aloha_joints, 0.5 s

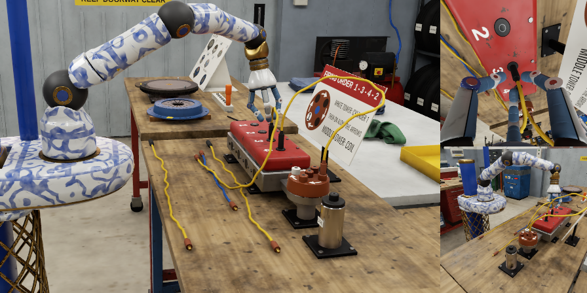R joints 5 53 45 66 -52 74 84, 653 123 1019, 16 -21 -96, 71 -65 26, 31, tips 0 -23 146, 20 12 147, -20 12 146. Torso joints 582. Base. Camera 150 -1378 1437, 22 92 -31, 97 -22 2
[0.089, 0.925, 0.781, 1.160, -0.903, 1.296, 1.470, 0.22, 0.000, -0.023, 0.146, 0.020, 0.012, 0.147, -0.020, 0.012, 0.146, 0.582, 0.000, 0.000, 0.000]

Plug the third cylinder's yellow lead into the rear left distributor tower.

[0.157, 0.766, 0.910, 1.312, -0.735, 1.349, 1.604, 0.21, 0.000, -0.024, 0.147, 0.021, 0.012, 0.147, -0.020, 0.012, 0.146, 0.581, 0.000, 0.000, 0.000]
